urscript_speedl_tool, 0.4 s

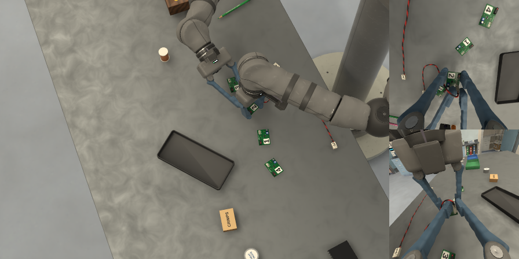R 4 1591 693, 56 34 -76, -81 1 -59, 7. L 35 1613 678, -2 100 1, -74 -1 -68, 32. Camera 1686, -8 93 36, 100 9 0

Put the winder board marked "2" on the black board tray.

speedl(in_tool([0.019, 0.001, -0.013, 0.00, 0.00, 0.00]), a=5) # right
rq_move(255) # right
speedl(in_tool([0.000, 0.000, 0.000, 0.00, 0.00, 0.00]), a=5) # left
rq_move(253) # left
